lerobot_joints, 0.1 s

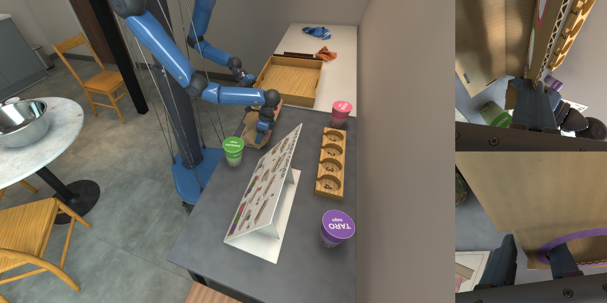R joints -29 26 63 -3 -100 6, 496 3 61, -14 -13 -98, -40 92 -7, 40. L joints -4 -41 127 21 -32 -94, 366 151 150, 80 -25 -54, 59 20 78, 2. Torso joints 764. Base. Camera 925 -659 792, -49 50 -72, 76 65 -6
{"right_j1.pos": -29.0, "right_j2.pos": 26.3, "right_j3.pos": 63.3, "right_j4.pos": -2.8, "right_j5.pos": -100.2, "right_j6.pos": 5.7, "right_grip.pos": 42, "left_j1.pos": -4.3, "left_j2.pos": -40.5, "left_j3.pos": 126.8, "left_j4.pos": 21.3, "left_j5.pos": -31.6, "left_j6.pos": -94.1, "left_grip.pos": 2, "t1.pos": 764.4, "forward.pos": 0.0, "left.pos": 0.0, "turn_left.pos": 0.0}

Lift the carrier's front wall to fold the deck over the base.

{"right_j1.pos": -28.6, "right_j2.pos": 26.0, "right_j3.pos": 63.0, "right_j4.pos": -0.5, "right_j5.pos": -99.0, "right_j6.pos": 7.3, "right_grip.pos": 27, "left_j1.pos": -4.2, "left_j2.pos": -41.0, "left_j3.pos": 127.2, "left_j4.pos": 21.1, "left_j5.pos": -31.0, "left_j6.pos": -94.0, "left_grip.pos": 0, "t1.pos": 764.3, "forward.pos": -0.2, "left.pos": -0.1, "turn_left.pos": 0.0}
